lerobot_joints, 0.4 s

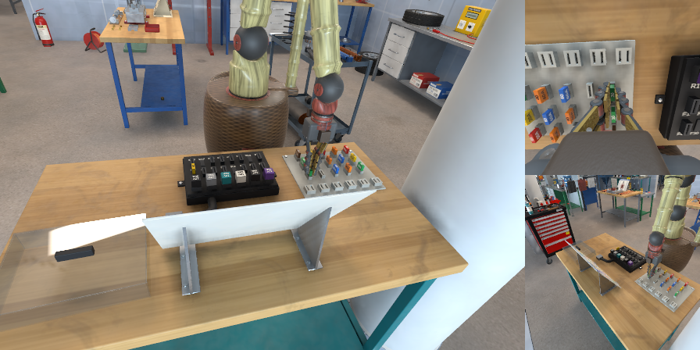R joints -25 9 37 111 0 23 17, 426 181 40, 1 0 -100, 13 -99 0, 8. Torso joints 268. Camera 1174 -133 606, -77 16 -61, 13 99 9
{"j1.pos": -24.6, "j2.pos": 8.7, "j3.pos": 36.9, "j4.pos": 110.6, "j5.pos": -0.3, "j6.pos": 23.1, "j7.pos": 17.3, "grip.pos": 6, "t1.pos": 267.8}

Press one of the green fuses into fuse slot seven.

{"j1.pos": -24.2, "j2.pos": 3.9, "j3.pos": 34.0, "j4.pos": 112.6, "j5.pos": -0.2, "j6.pos": 28.8, "j7.pos": 16.8, "grip.pos": 0, "t1.pos": 267.8}
